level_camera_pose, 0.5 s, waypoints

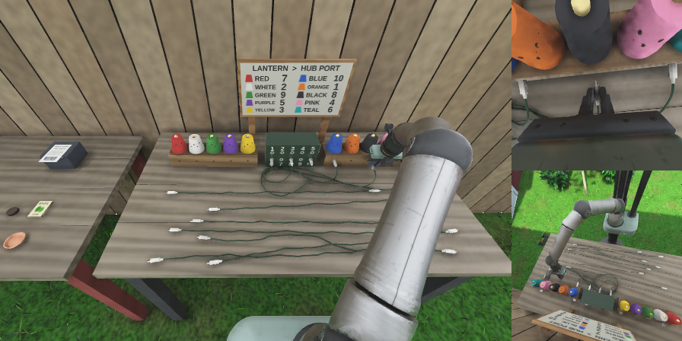R 488 648 667, 1 94 34, 100 0 -2, 11. Base. Head 0 46. Camera 704, 0 72 70, 100 0 0
R622662417501594534600500498011 B500500500 E500500

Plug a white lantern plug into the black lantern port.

R622664418500594533600500500000
